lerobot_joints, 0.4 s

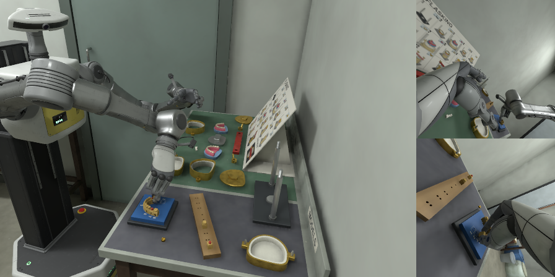R joints 105 46 -113 102 87 -102 128, 642 -278 48, -29 -27 -92, 43 -89 13, 2, tips 16 36 134, 18 60 135, 7 49 68, -11 47 60. L joints 18 42 -3 111 -77 36 -143, 570 163 193, 3 -100 -2, -99 -2 -17, 104, tips 9 10 133, 25 -112 135, 7 -113 135, -11 -113 131. Torso joints 596. Camera 952 -893 587, -22 87 -45, 96 27 4
{"right_j1.pos": 105.3, "right_j2.pos": 46.2, "right_j3.pos": -113.0, "right_j4.pos": 101.8, "right_j5.pos": 87.4, "right_j6.pos": -101.6, "right_j7.pos": 127.8, "right_grip.pos": 2, "right_thumb_x.pos": 16.2, "right_thumb_y.pos": 36.3, "right_thumb_z.pos": 134.0, "right_index_x.pos": 17.6, "right_index_y.pos": 60.4, "right_index_z.pos": 135.5, "right_middle_x.pos": 6.8, "right_middle_y.pos": 48.8, "right_middle_z.pos": 68.2, "right_ring_x.pos": -11.5, "right_ring_y.pos": 46.7, "right_ring_z.pos": 60.4, "left_j1.pos": 17.9, "left_j2.pos": 42.1, "left_j3.pos": -2.8, "left_j4.pos": 110.5, "left_j5.pos": -77.0, "left_j6.pos": 36.1, "left_j7.pos": -143.2, "left_grip.pos": 100, "left_thumb_x.pos": 8.8, "left_thumb_y.pos": 9.9, "left_thumb_z.pos": 133.1, "left_index_x.pos": 24.9, "left_index_y.pos": -112.5, "left_index_z.pos": 134.8, "left_middle_x.pos": 6.5, "left_middle_y.pos": -112.5, "left_middle_z.pos": 135.3, "left_ring_x.pos": -11.4, "left_ring_y.pos": -113.2, "left_ring_z.pos": 131.3, "t1.pos": 595.7}

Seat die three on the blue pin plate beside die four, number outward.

{"right_j1.pos": 104.8, "right_j2.pos": 46.0, "right_j3.pos": -113.1, "right_j4.pos": 101.7, "right_j5.pos": 87.0, "right_j6.pos": -101.4, "right_j7.pos": 128.1, "right_grip.pos": 0, "right_thumb_x.pos": 17.2, "right_thumb_y.pos": 49.1, "right_thumb_z.pos": 130.2, "right_index_x.pos": 19.1, "right_index_y.pos": 49.9, "right_index_z.pos": 131.9, "right_middle_x.pos": 6.8, "right_middle_y.pos": 48.8, "right_middle_z.pos": 68.1, "right_ring_x.pos": -11.5, "right_ring_y.pos": 46.8, "right_ring_z.pos": 60.4, "left_j1.pos": 17.9, "left_j2.pos": 42.1, "left_j3.pos": -2.8, "left_j4.pos": 110.5, "left_j5.pos": -77.0, "left_j6.pos": 36.1, "left_j7.pos": -143.3, "left_grip.pos": 100, "left_thumb_x.pos": 8.8, "left_thumb_y.pos": 9.9, "left_thumb_z.pos": 133.1, "left_index_x.pos": 24.9, "left_index_y.pos": -112.5, "left_index_z.pos": 134.8, "left_middle_x.pos": 6.5, "left_middle_y.pos": -112.5, "left_middle_z.pos": 135.3, "left_ring_x.pos": -11.4, "left_ring_y.pos": -113.2, "left_ring_z.pos": 131.3, "t1.pos": 595.7}
